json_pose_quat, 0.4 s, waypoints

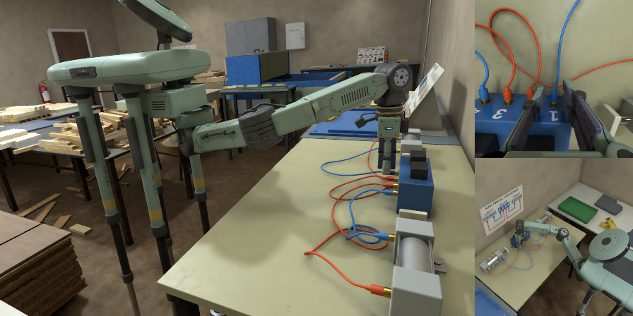R 829 53 913, 2 0 -100, -3 100 0, 32. Base. Camera 838 -840 1255, -45 83 -33, 89 45 -9
{"arm": {"position": [0.829, 0.053, 0.913], "rotation": [0.011, -0.015, 1.000, 0.002], "gripper": 0.032}, "base": [0.000, 0.000, 0.000]}

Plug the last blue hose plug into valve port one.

{"arm": {"position": [0.750, 0.051, 0.984], "rotation": [0.241, -0.012, 0.970, 0.018]}}
